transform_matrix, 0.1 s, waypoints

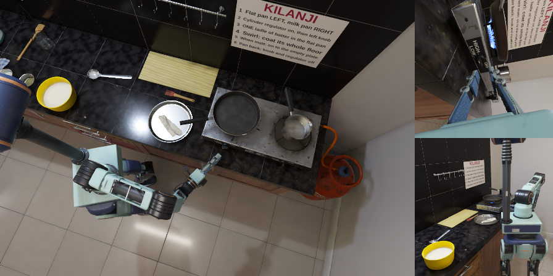R 592 27 888, 81 57 -9, 5 9 100, 27. Base. Camera 488 -250 2244, 5 28 -96, 98 -18 0
matrix: -0.580 0.050 0.813 0.592 0.814 0.085 0.575 0.027 -0.040 0.995 -0.091 0.888; gripper: 0.027
base: 0.000 0.000 0.000

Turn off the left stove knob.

matrix: -0.590 0.041 0.806 0.611 0.806 0.091 0.585 0.053 -0.049 0.995 -0.087 0.877
